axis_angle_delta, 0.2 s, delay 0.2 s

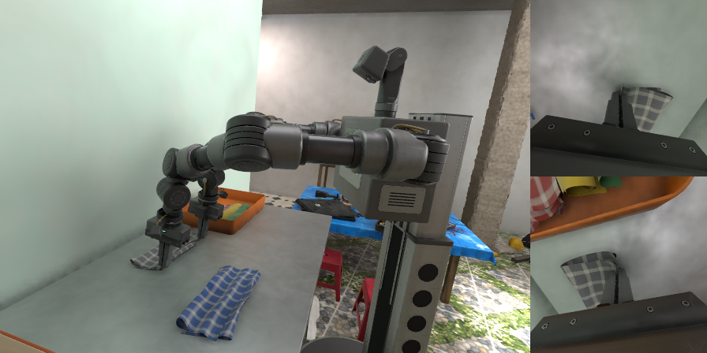R 603 -43 26, 13 -4 -99, -94 31 -13, 3. L 668 156 26, 13 -4 -99, 94 -31 13, 3. Base. Camera 429 886 452, -3 -98 -21, -100 1 8

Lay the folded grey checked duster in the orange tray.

right position: 0.2 -0.1 2.1; rotation: 0.10 0.99 0.00 1.2; gripper: 0.0
left position: 0.3 -0.1 2.2; rotation: 0.23 0.97 0.08 1.2; gripper: 0.0
base: 0.0 0.0 0.0
